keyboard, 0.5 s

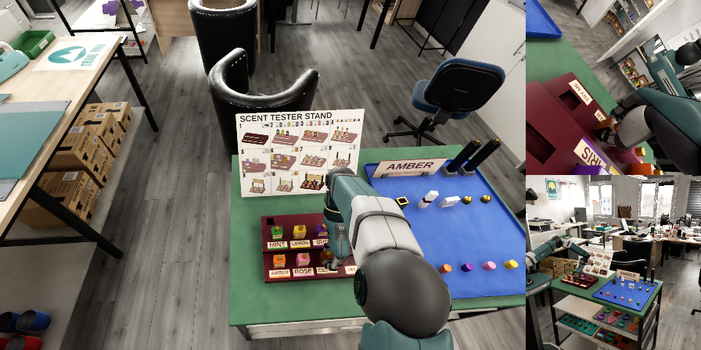R 191 712 248, -17 98 -5, 10 -3 -99, 17, tips 15 32 124, 20 64 125, 4 64 125. Base. Head 87 53. Camera 776, 0 80 61, 100 0 0

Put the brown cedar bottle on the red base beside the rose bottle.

> r17 s1 z13 thumb -1 -24 5 index 0 18 4 middle 0 12 2
